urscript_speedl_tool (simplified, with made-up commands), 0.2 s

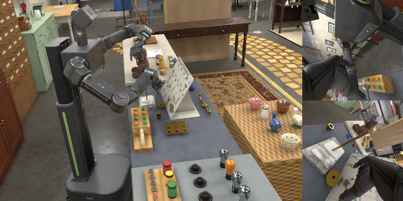R -8 835 1727, 33 94 2, -6 0 100, 51, tips 13 -4 104, 13 83 105, 5 36 62, -8 33 56, -18 33 50. L -130 610 1754, 12 87 -48, 77 22 60, 51, tips 13 4 104, 12 -83 105, 6 -37 62, -8 -34 55, -18 -32 50. Base. Camera 961, -3 46 89, 100 7 0

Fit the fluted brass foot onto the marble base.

right: speedl(in_tool([0.030, 0.035, 0.142, -0.01, 0.01, -0.08]), a=5)
right: rq_move(93)
right: set_thumb([0.000, 0.000, 0.000])
right: set_index([0.000, 0.000, 0.000])
right: set_middle([0.000, 0.000, 0.000])
right: set_ring([0.000, 0.000, 0.000])
right: set_little([0.000, 0.000, 0.000])
left: speedl(in_tool([0.000, 0.000, 0.000, 0.00, 0.00, 0.00]), a=5)
left: rq_move(94)
left: set_thumb([0.000, 0.000, 0.000])
left: set_index([0.000, 0.000, 0.000])
left: set_middle([0.000, 0.000, 0.000])
left: set_ring([0.000, 0.000, 0.000])
left: set_little([0.000, 0.000, 0.000])
set_base([0.000, 0.000, 0.00])
